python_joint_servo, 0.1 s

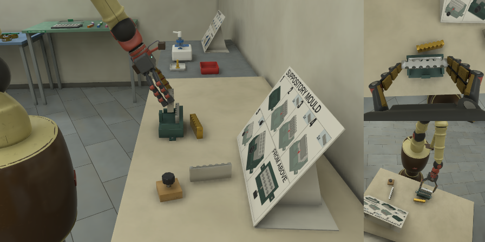R joints -20 10 17 122 106 -20 108, 565 101 1015, 48 -17 -86, -32 -95 0, 120. Torso joints 259. Base. Camera 280 -896 1426, 28 85 -45, 94 -33 -2
arm.servo_j([-0.350, 0.170, 0.304, 2.135, 1.853, -0.341, 1.877])
arm.gripper.move(0.120)
torso.move(0.259)
base.move(0.000, 0.000, 0.000)

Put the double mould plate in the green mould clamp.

arm.servo_j([-0.347, 0.165, 0.325, 2.128, 1.823, -0.337, 1.906])
arm.gripper.move(0.108)
